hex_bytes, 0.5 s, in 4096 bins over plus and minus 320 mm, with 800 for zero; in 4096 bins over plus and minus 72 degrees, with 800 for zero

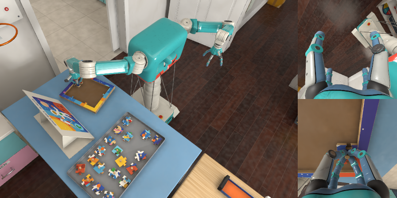R -477 1239 1011, -1 100 1, -34 -1 94, 7, tips 0 -10 123, 10 0 123, 0 11 123, -11 0 123. L 517 1066 1120, 0 100 0, -64 0 -76, 126, tips 0 73 123, 73 0 123, 0 -73 123, -73 0 123. Base. Camera 1277, 4 82 58, 100 -5 0

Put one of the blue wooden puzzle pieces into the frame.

8018037E8800800800CF68007AC80685F8008078008588087A9800807800800800800800800000800800800800800800800800800800800800800800800
